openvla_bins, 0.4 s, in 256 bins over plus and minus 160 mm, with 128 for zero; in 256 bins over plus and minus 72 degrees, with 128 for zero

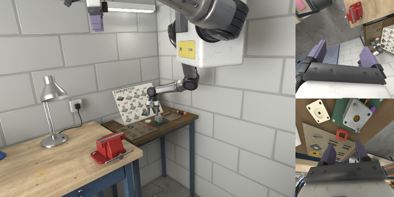R 39 118 1543, -1 99 13, 97 4 -24, 55. L -202 -288 803, 6 96 27, -16 -26 95, 94. Base. Camera 618, -6 -96 -27

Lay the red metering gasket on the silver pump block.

114 161 123 124 165 142 149 128 128 128 128 128 128 255 128 128 128
